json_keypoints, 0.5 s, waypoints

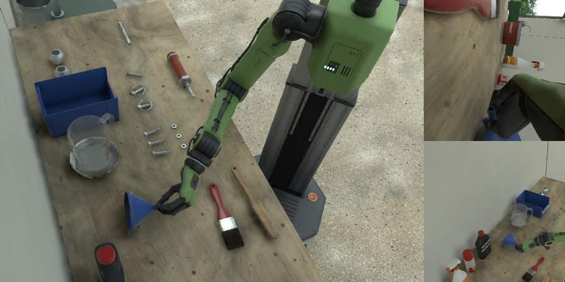R 579 -337 44, 56 -66 -50, 78 62 6, 9, tips 16 33 124, 22 57 125, 4 58 125, -13 52 122. Camera 1081 -104 1173, -56 -13 -81, -36 93 10
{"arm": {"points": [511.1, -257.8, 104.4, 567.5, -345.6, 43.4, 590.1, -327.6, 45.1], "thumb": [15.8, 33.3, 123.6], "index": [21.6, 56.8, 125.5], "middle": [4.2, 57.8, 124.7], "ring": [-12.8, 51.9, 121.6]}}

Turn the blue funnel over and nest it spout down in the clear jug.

{"arm": {"points": [509.5, -256.9, 87.3, 570.2, -341.6, 27.0, 585.6, -328.9, 27.9], "thumb": [18.6, 52.3, 116.6], "index": [20.2, 43.5, 120.2], "middle": [4.2, 53.4, 123.2], "ring": [-12.8, 51.9, 121.7]}}
